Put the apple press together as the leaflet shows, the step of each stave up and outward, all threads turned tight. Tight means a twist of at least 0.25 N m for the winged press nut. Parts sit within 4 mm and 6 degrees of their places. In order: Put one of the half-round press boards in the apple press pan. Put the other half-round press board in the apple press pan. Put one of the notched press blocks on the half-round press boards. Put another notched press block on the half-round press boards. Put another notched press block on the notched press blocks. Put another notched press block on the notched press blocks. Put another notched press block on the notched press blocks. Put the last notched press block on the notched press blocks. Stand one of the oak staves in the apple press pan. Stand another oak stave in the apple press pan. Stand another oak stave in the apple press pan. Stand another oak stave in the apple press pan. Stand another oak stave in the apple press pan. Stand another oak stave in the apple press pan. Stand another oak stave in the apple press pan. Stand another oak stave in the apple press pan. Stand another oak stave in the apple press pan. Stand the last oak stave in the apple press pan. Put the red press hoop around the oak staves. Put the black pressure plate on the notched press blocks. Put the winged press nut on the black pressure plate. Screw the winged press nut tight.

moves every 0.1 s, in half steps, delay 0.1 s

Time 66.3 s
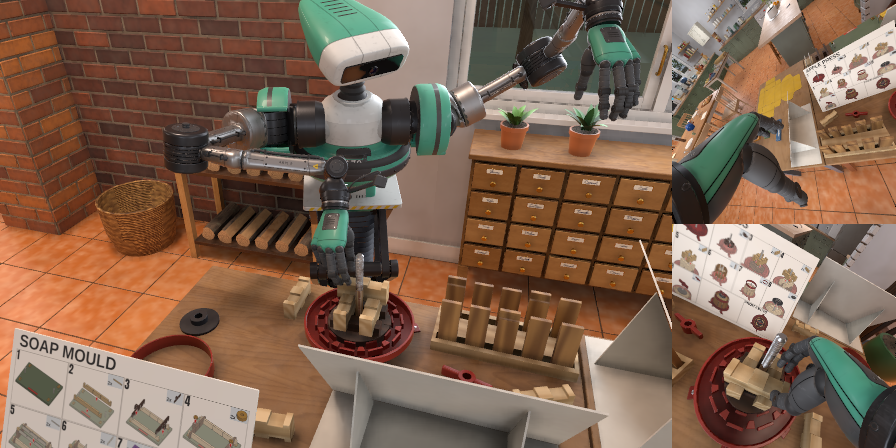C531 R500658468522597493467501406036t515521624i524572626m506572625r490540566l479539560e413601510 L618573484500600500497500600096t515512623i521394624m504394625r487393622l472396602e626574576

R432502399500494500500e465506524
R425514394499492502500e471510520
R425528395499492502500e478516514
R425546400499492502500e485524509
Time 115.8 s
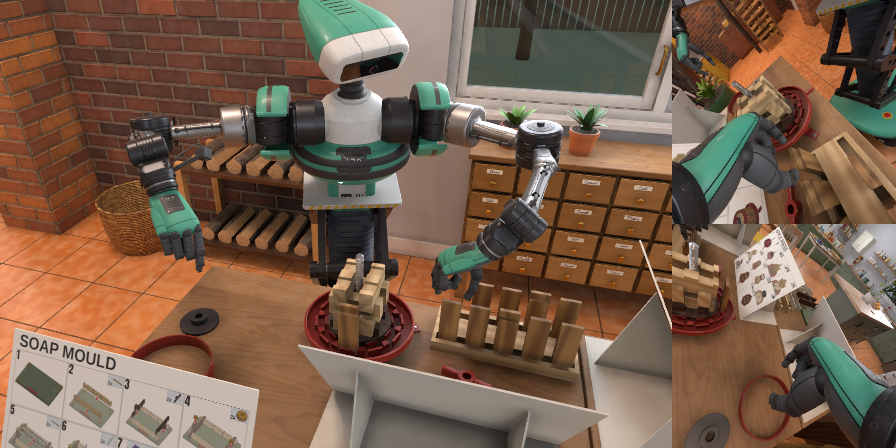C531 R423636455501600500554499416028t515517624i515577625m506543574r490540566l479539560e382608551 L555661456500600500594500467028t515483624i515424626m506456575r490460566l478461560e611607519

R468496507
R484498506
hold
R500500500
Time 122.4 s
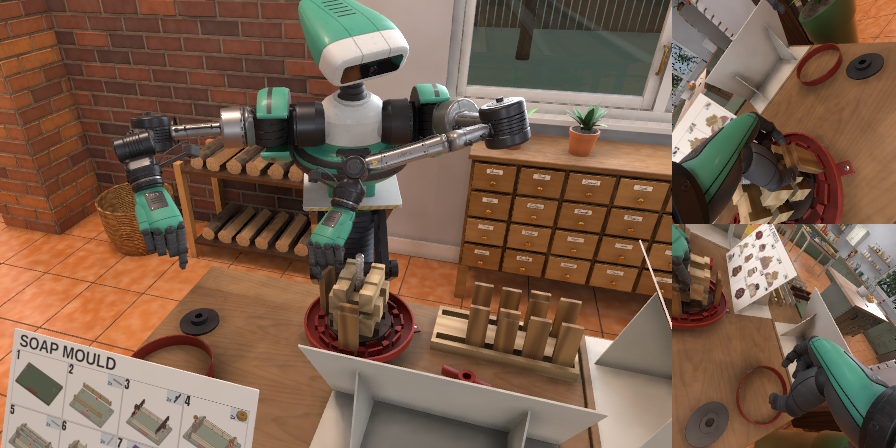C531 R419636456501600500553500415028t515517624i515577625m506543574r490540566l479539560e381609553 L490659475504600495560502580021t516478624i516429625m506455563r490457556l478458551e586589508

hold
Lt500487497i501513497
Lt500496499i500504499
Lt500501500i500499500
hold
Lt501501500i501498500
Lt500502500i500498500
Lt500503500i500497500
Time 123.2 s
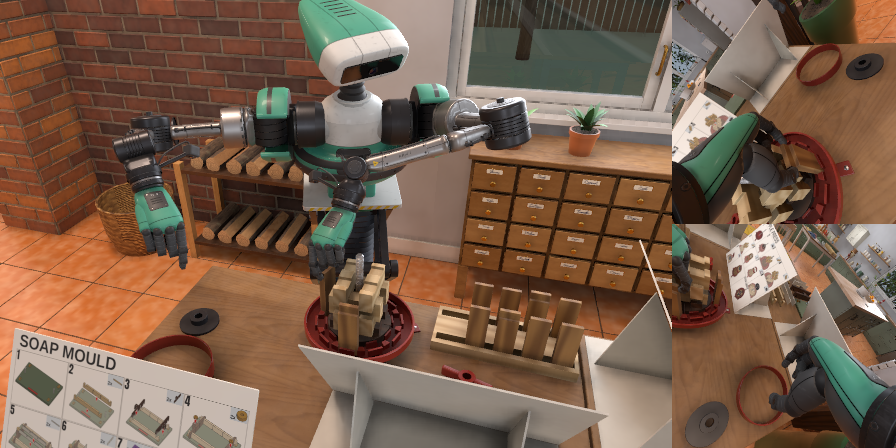C531 R419636456501600500553500415028t515517624i515577625m506543574r490540566l479539560e381609553 L490659475504600495560502580025t515481624i516426625m506455563r490457556l478458551e586589508

Li500498500
L500496500t500501500m500501505r500501502l500500502
L497482503i500499500m500500506r500502506l501502505
L494468504m500500506r500502504l501503506
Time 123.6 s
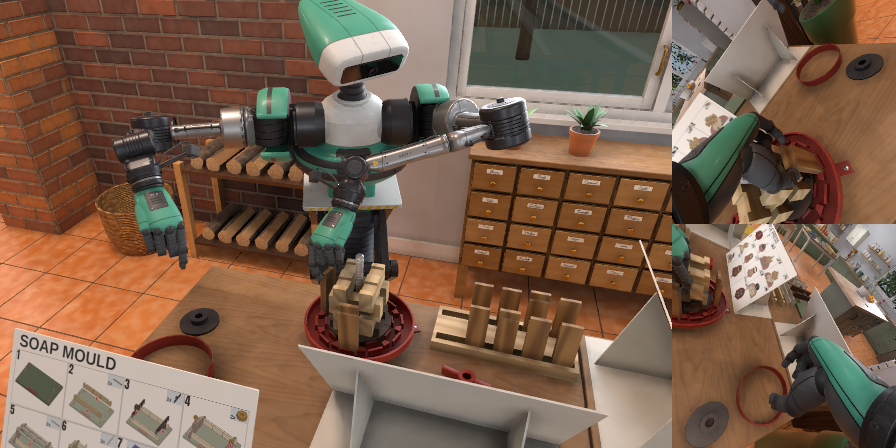C531 R419636456501600500553500415028t515517624i515577625m506543574r490540566l479539560e381609553 L490658475504600495560502580028t515483624i516424625m506456567r490458558l478459553e586589508

L497462507m500500506r500501506l500501503
L505464509500502500500m500501505r500501505l500500502
L533462510500510500500l500500502e540484523
L563460511502522501500e578490540
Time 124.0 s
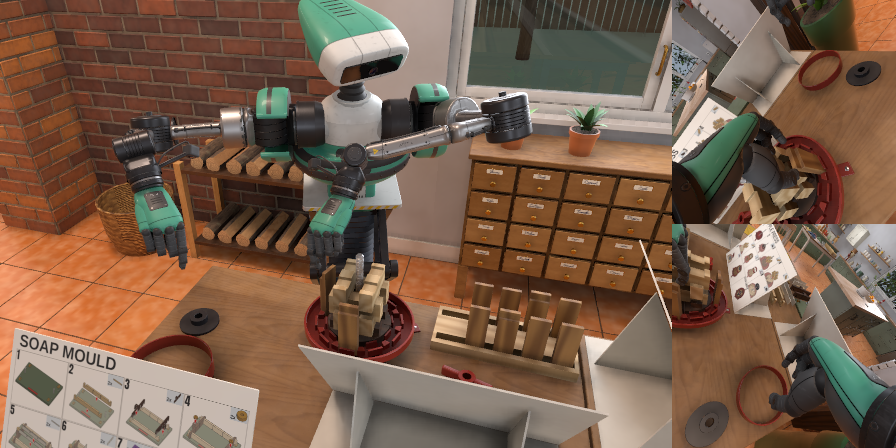C531 R418636456501600500553500415028t515517624i515577625m506543574r490540566l479539560e381609553 L494649477504600494563502577028t515483624i515424625m506457574r490460565l478460558e590586510

L598462512504540502500r500500501e611512559
L619470510504558502500l501500501e628536576
L627488501504566502500e616552579
L627504492505566502500e593568571
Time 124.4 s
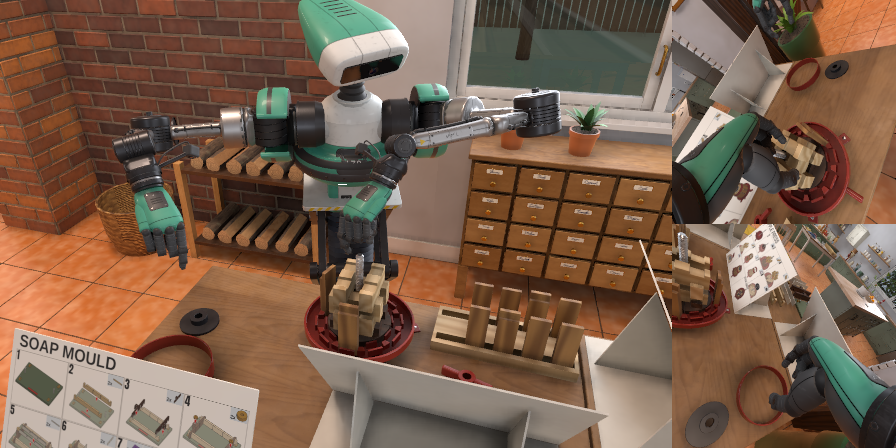C531 R419636456501600500553500415028t515517624i515577625m506543574r490540566l479539560e381609553 L518645478501600495588501547028t515483624i515424625m506457574r490460566l479460559e613591524

L627522485505568502500l500501501e568580557
L630536480504570500500
L633540479504570500500
L634538480504570500500
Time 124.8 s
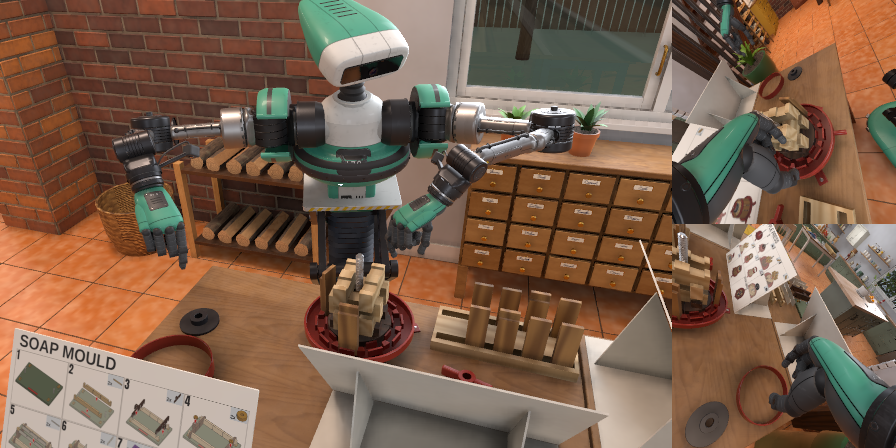C531 R419636456501600500553500415028t515517624i515577625m506543574r490540566l479539560e381609553 L544651474499600497600501501028t515483624i515424625m506457574r490460566l478461560e624605534

L634536482504566500500
L630536484503556497500e499512497
L611532487503538497500e500506500
L587526487e501504503
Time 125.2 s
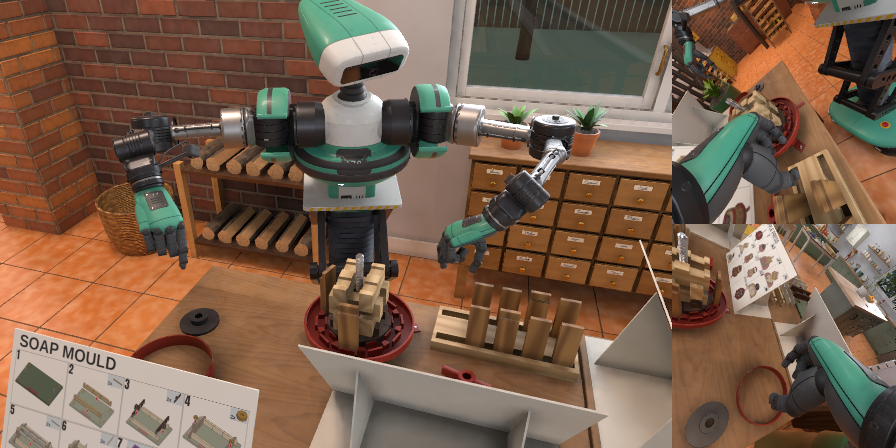C531 R419636456501600500553500415028t515517624i515577625m506543574r490540566l479539560e381609553 L566657471499600499595501469028t515483624i515424625m506457574r490460566l478461560e625609535

L560522490503506499500
L538514493501502498500
L521510498
hold
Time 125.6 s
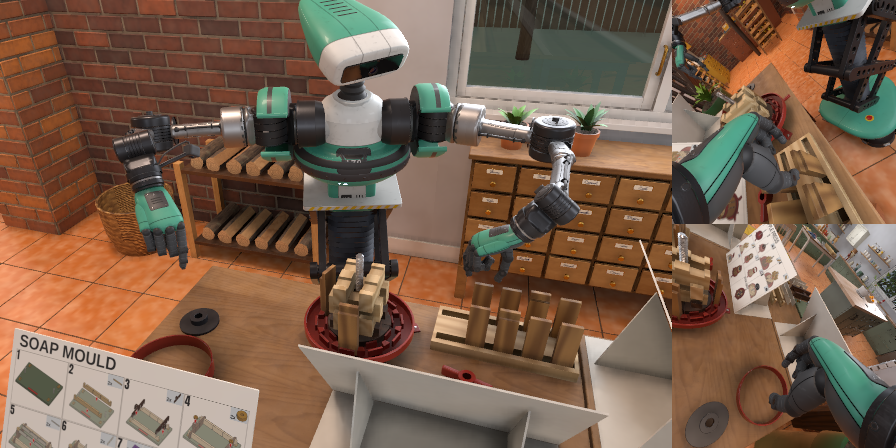C531 R419636456501600500553500415028t515517624i515577625m506543574r490540566l479539560e381608553 L575661470499600500594501467028t515483624i515424625m506457574r490460566l478461560e626610536

L503500499
hold
hold
L498508499
L498522499
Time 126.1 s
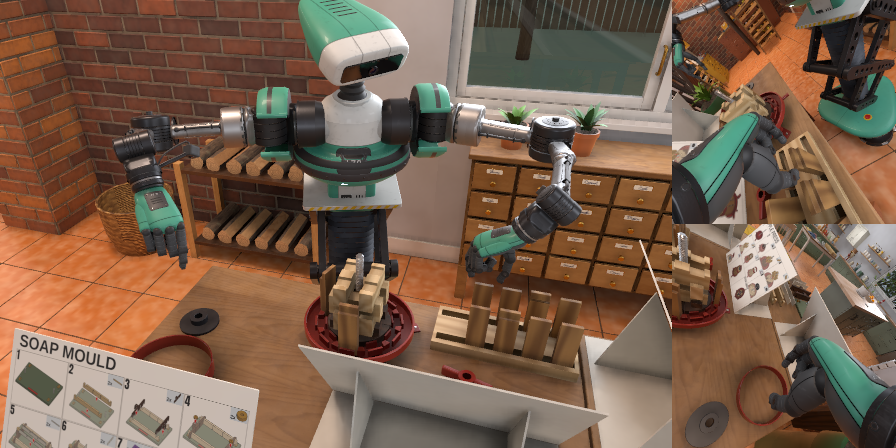C531 R419636456501600500553500415028t515517624i515577625m506543574r490540566l479539560e381608553 L576661470500600500594500467028t515483624i515424625m506457574r490460566l478461560e625610536

L498530499
L500528500
L500518500498502499500
hold
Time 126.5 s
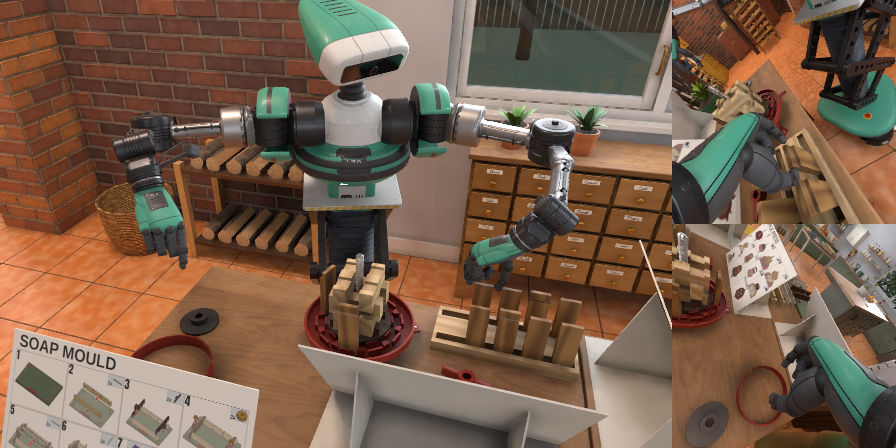C531 R419636456501600500553500415028t515517624i515577625m506543574r490540566l479539560e381608553 L576667470500600500594500466028t515483624i515424625m506457574r490460566l478461560e625612535

hold
Lt500499500i500501500
Lt500495500i500505500
hold
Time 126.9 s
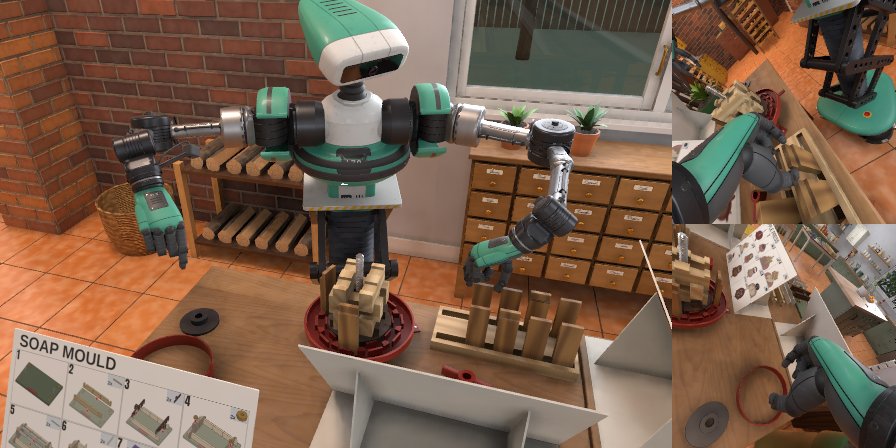C531 R419636456501600500553500415028t515517624i515577625m506543574r490540566l479539560e381608553 L575667470500600499594500466026t515482624i515425625m506457574r490460566l478461560e625612535

Lt500496500i500505500
Lt500499500i500502500
Lt500493499i500508499m500500499r500500499l501499499
Lt500486497i501514497m500500497r500500497l501499497
Lt501483496i502516496m500500497
Lt501482496i502518495m500500497r500500497l501500497
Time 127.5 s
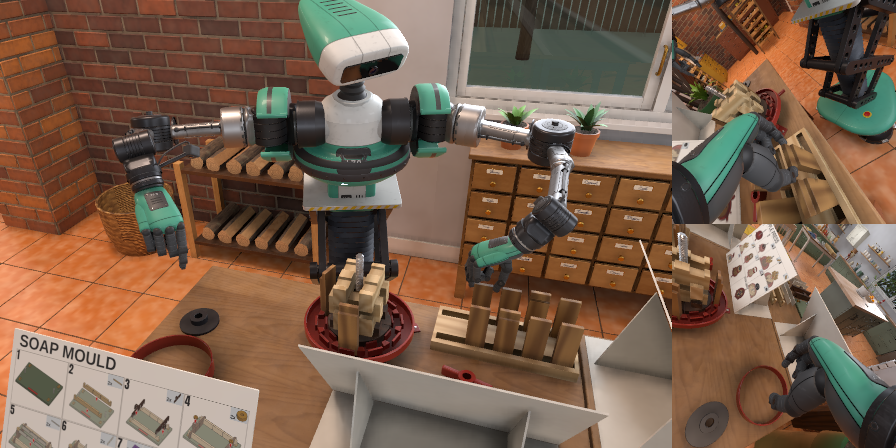C531 R419636456501600500553500415028t515517624i515577625m506543574r490540566l479539560e381608553 L576667470500600499594500466021t515478624i515429625m506457571r490460563l479460557e625612535

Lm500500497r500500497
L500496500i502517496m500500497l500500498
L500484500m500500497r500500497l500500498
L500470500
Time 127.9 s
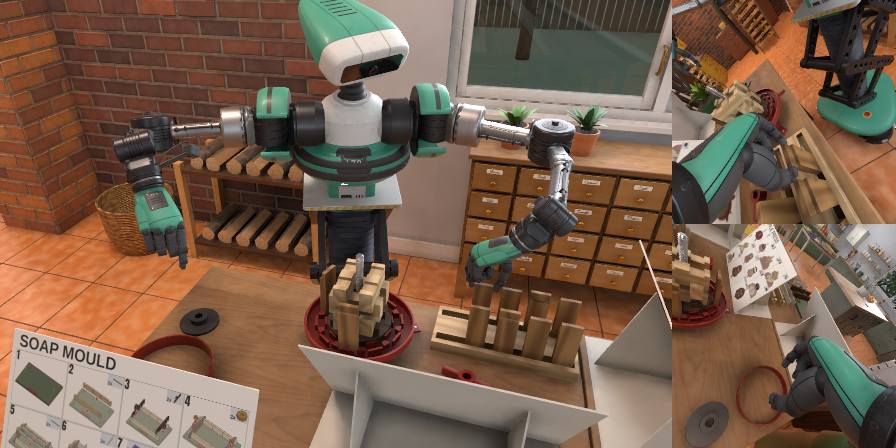C531 R419636456501600500553500415028t515517624i515577625m506543574r490540566l479539560e381608553 L576666470500600500594500466021t515479624i515429625m506457567r490460560l479460555e625611535

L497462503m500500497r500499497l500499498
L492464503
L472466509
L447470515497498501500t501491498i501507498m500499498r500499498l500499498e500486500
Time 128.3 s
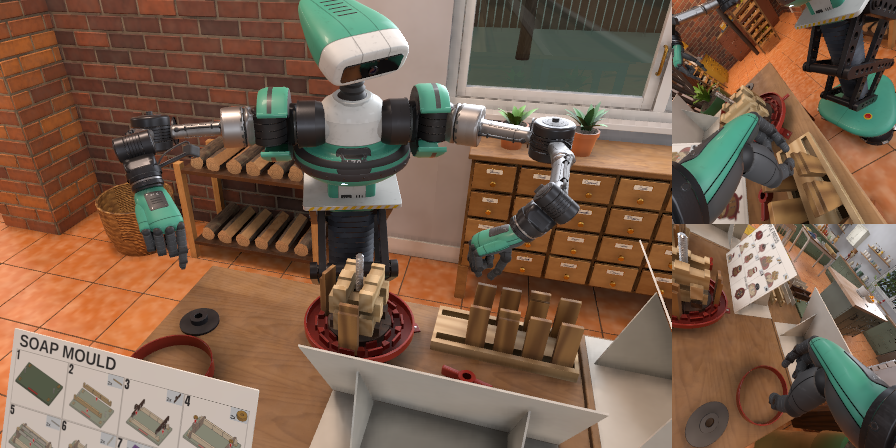C531 R419636456501600500553500415028t515517624i515577625m506543574r490540566l479539560e381608553 L573659470500600499594500466000t516463621i517445622m506457564r490459558l478459553e625610536

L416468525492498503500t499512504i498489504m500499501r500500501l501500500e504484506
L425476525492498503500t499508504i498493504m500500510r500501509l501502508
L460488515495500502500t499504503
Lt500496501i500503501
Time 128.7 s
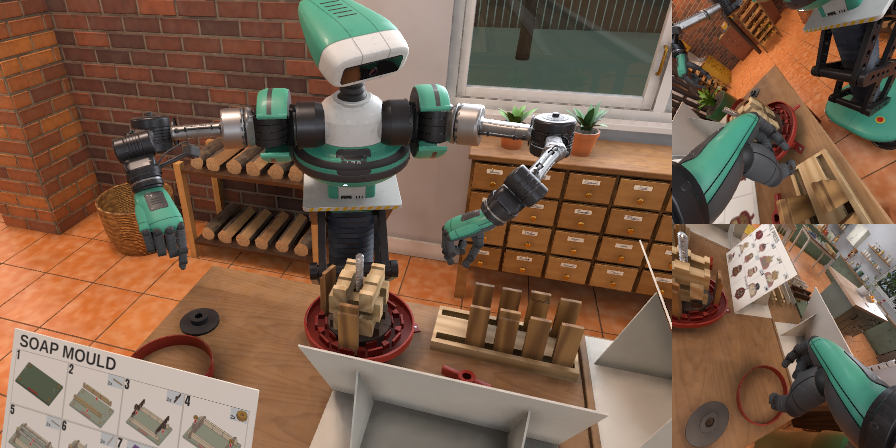C531 R418636456501600500553500415028t515517624i515577625m506543574r490540566l479539560e381609553 L560654474499600494594499467007t515469624i515438625m507457572r490460565l479461558e626608536

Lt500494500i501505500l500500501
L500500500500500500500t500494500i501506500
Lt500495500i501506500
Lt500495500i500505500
